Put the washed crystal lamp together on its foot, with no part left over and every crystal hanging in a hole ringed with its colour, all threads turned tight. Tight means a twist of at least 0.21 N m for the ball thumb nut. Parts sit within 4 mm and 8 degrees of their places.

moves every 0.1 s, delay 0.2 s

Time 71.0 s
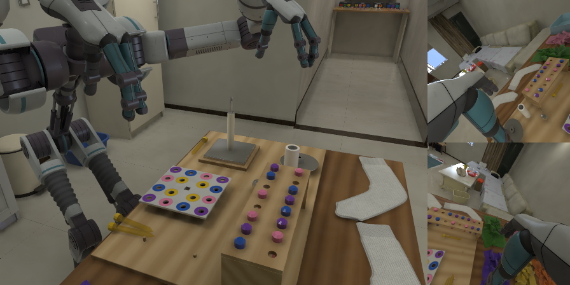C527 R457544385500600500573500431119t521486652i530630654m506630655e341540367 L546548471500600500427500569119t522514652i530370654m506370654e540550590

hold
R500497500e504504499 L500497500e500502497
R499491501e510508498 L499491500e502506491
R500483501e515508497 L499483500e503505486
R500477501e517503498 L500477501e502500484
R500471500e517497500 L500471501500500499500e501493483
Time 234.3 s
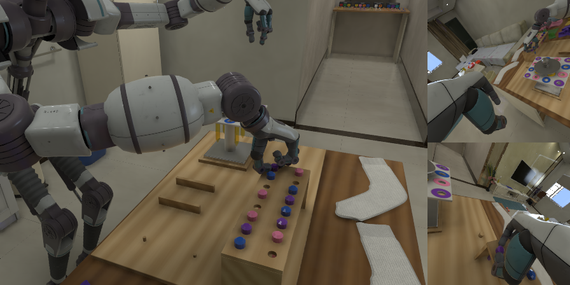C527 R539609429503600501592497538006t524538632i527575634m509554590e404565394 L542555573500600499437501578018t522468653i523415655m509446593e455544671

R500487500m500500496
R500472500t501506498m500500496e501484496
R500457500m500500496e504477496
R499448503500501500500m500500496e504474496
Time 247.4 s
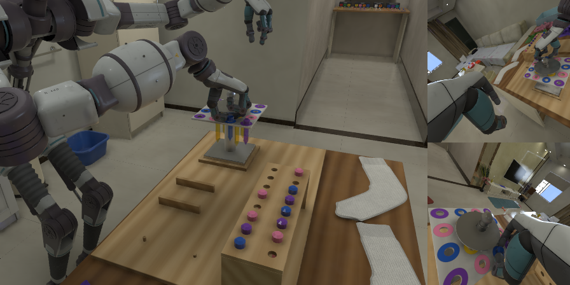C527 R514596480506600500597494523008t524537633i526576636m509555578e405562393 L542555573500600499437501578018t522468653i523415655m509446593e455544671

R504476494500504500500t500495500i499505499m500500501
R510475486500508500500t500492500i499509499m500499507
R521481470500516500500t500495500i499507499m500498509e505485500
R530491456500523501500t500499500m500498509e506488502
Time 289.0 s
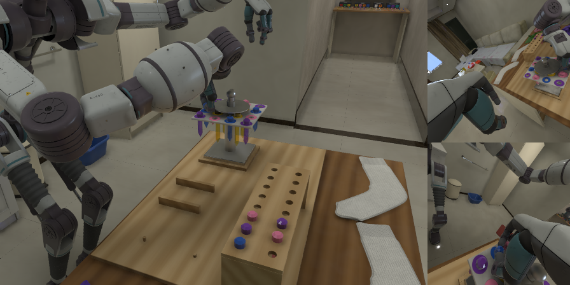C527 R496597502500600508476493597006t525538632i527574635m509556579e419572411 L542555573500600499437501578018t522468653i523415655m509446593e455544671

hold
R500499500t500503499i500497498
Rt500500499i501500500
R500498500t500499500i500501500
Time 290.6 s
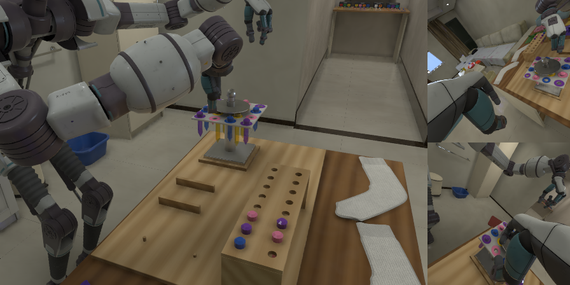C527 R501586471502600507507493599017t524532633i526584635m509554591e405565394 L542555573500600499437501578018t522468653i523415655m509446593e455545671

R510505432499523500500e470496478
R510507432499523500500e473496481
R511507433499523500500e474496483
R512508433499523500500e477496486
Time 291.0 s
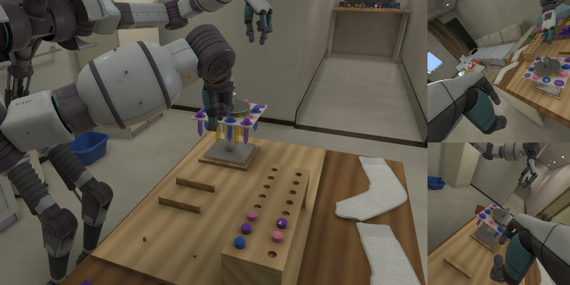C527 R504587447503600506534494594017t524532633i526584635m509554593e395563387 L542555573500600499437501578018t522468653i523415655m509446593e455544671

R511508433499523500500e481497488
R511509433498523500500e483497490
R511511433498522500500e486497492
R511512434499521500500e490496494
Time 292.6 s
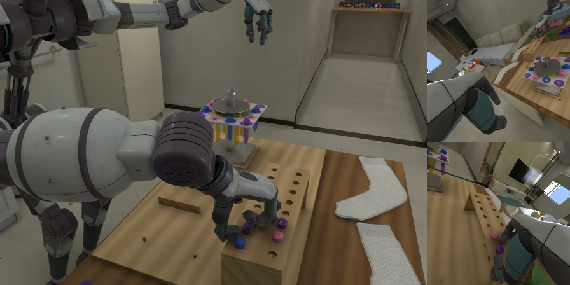C527 R516609373503600501592497539017t524532633i526584635m509554593e382565380 L542555573500600499437501578018t522468653i523415655m509446593e455544671

Rt500503500i500496500
Rt500505500i501495500
Ri501495500
Ri501495500
Ri500495500
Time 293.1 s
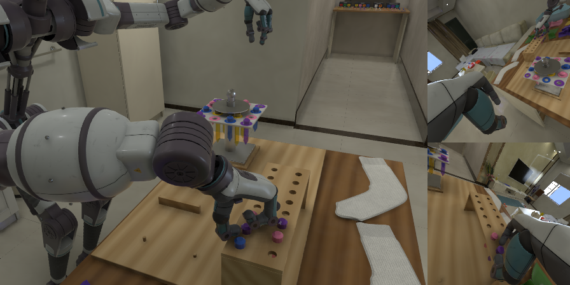C527 R516609374503600501592497539011t524536633i526580635m509554593e382565380 L542555573500600499437501578018t522468653i523415655m509446593e455544671

Rt500501500i500495500
Rt500502500i500498500
Rt500500499i500499499m500500499
Rt500503498i500497498m500500496
Rt500505497i501494497
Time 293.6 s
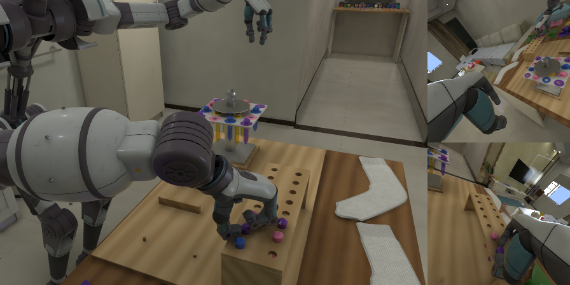C527 R516609374503600501592497539007t524537633i526575635m509554593e382565380 L542555573500600499437501578018t522468653i523415655m509446593e455544671

R500495500m500500496
R500485500t501506499i501493498m500500496
R500469500t501506499m500500496e501484496
R500454500m500500496e502477495
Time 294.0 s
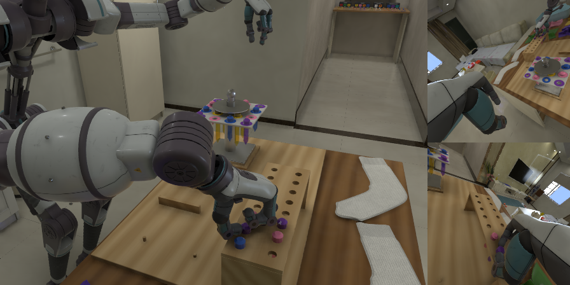C527 R516607374503600501592497539006t524538632i527574635m509555588e382564380 L543555573500600499437501578018t522468653i523415655m509446593e455544671

R500448504500501500500t501507498m500500496e502476495
R499455512500502500500e501483496
R498466527500503500500m500500496e497487495
R497474545500504500500t500504499i501495498
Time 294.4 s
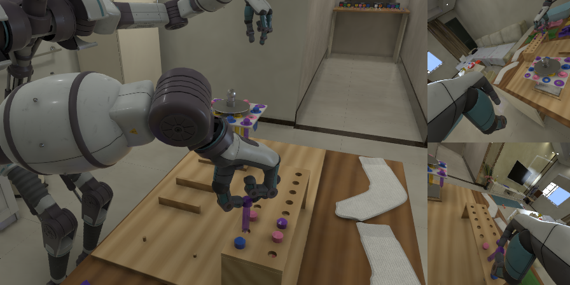C527 R516589375503600501592496538006t524538633i527574635m509555583e382556378 L542555573500600499437501578018t522468653i523415655m509446593e455544671

R496479560500506500500t500505498m500501497
R495481567500507500500i501494497
R495483568500507500500t501507498i501493497
R495485568501507501500e506494502
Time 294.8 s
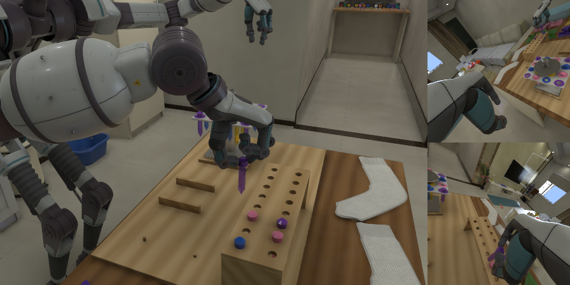C527 R514579397504600500595497531006t524538633i527574635m509555579e380554376 L542555573500600499437501578018t522468653i523415655m509446593e455544671

R495487568501507501500e509493503
R494488569501508500500e515494506
R494490569501508500500e519496509
R495490569501508500500e524495512
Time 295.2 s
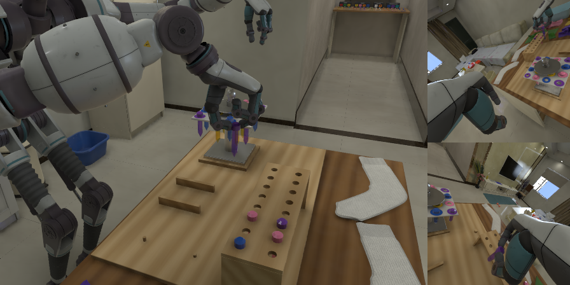C527 R512575421503600500598497522006t524538633i527574636m509556579e382552377 L542555573500600499437501578018t522468653i523415655m509446593e455544671

R495491569500508501500
R495491569500508501500
R495492569500508500500
R494494569500508500500e537494525
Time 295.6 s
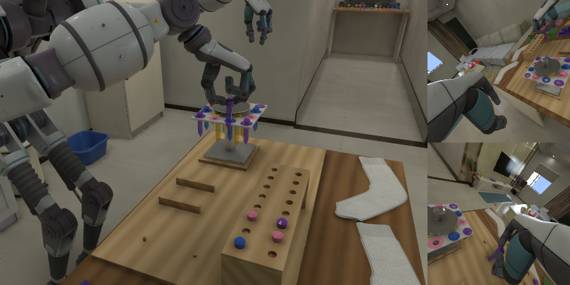C527 R510571448503600500599497510006t524538633i527574636m509556579e391550381 L542555573500600499437501578018t522468653i523415655m509446593e455544671

R494494570500508500500e540492529
R494494570500508500500e542492533
R494497570500507500500e543494538
R495499570500507500500e543494542
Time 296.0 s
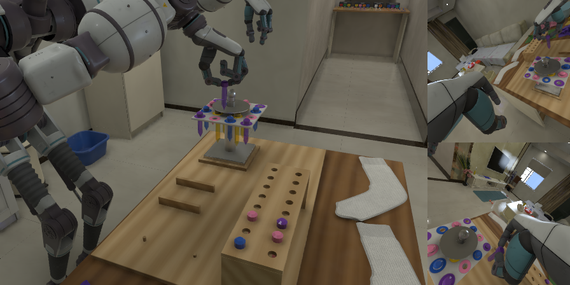C527 R508568479503600499600497497006t524538633i527574636m509556579e410547394 L542555573500600499437501578018t522468653i523415655m509446593e455544671

R495501570500507500500e542495546
R494505569500507501500e541496550
R495510563500506500500e535500548
R495517554500505500500e527506541
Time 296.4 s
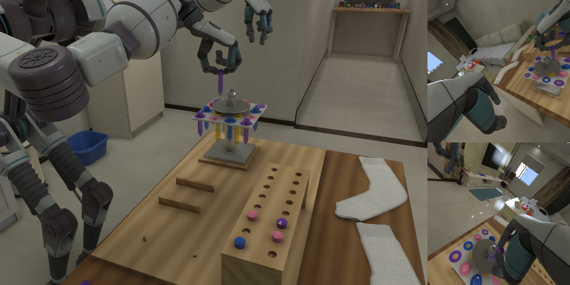C527 R506568507503600499599497487006t524538633i527574636m509556579e427545412 L542555573500600499437501578018t522468653i523415655m509446593e455544671

R497521538500504500500e518509531
R498522518
R499516504
R500508498t501506498i501494497
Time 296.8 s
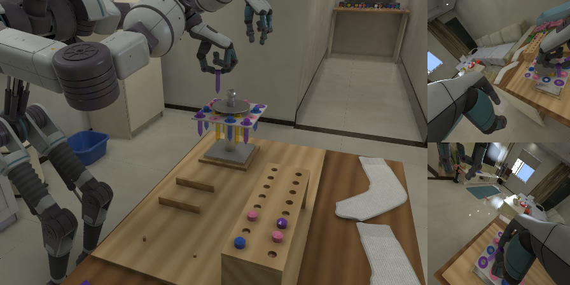C527 R505576524502600498598497481006t524538633i527574636m509556579e435548425 L543555574500600499437501578018t522468653i523415655m509446593e455544671

R500501499t501503499i501496498
Rt501502499i501497498
R500500501m500500501
Rt500503499m500500502
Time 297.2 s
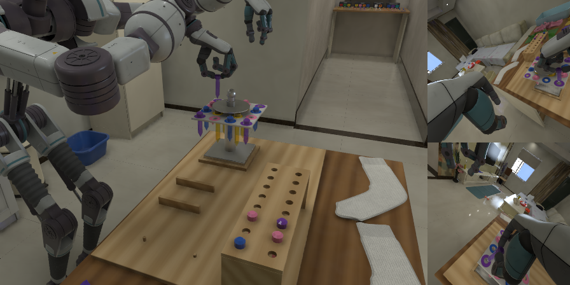C527 R505578523502600499598497482007t525538633i527574635m509556579e435550425 L542555573500600499437501578018t522468653i523415655m509446593e455544671

Ri500497499
R500506499
R501516500
R501528500
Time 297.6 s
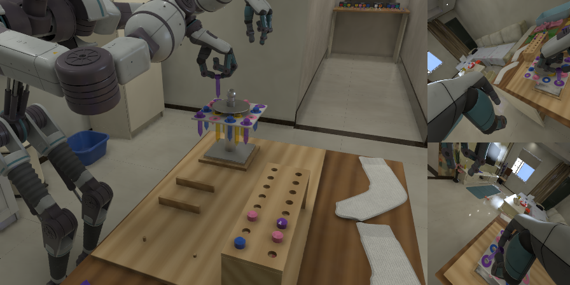C527 R505579524503600499598497482007t524537633i527574635m509556581e435550425 L542555573500600499437501578018t522468653i523415655m509446593e455544671

R500538500e495519498
R500538500e495518498
R500531500e496515499
R499520500
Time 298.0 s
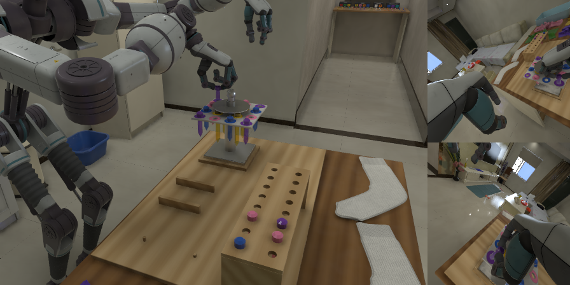C527 R505592524502600499598498481007t524537633i527574635m509556581e433557424 L543555573500600499437501578018t522468653i523415655m509446593e455544671

hold
hold
hold
hold
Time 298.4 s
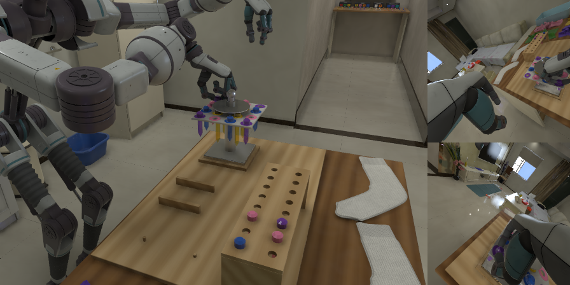C527 R505597524502600499598497482007t524537633i527574635m509556581e432560424 L542555573500600499437501578018t522468653i523415655m509446593e455544671

Rt500502499i500498499m500500501
R501499500t500501500i500499500m500500501
Rt500499500i500501500m500500499
R500497500m500500499
R499491500t500499500i500501500
R500482499t500499500i500501500
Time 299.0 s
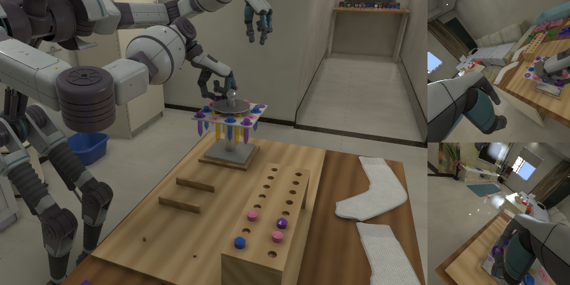C527 R505596524502600499598497482009t524536634i526576636m509556581e432560424 L542555573500600499437501578018t522468653i523415655m509446593e455544671

R502469492500499500500t500496500i499503500e501481495
R504459482500497500500t500493500i499508499m500499504e496476486
R508459463500496500500t500495500m500499507e486477471
R510470447500495500500t500499500m500499509e477485462
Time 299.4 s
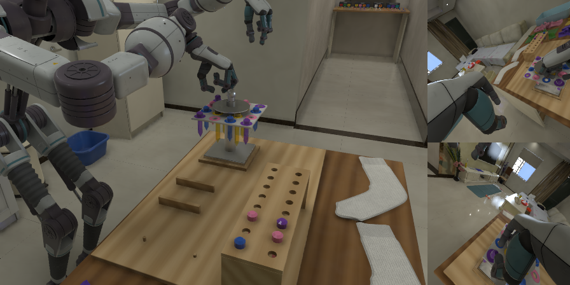C527 R506585521503600499599497483014t524532633i526579636m509555581e432553421 L543555573500600499437501578018t522468653i523415655m509446593e455544671

R513480436500494500500t500502500m500500507e470491457
R514486434500493500500m500500505e466494457
R514491433500493500500e465497460
R513494434501493500500m500500502e465500464
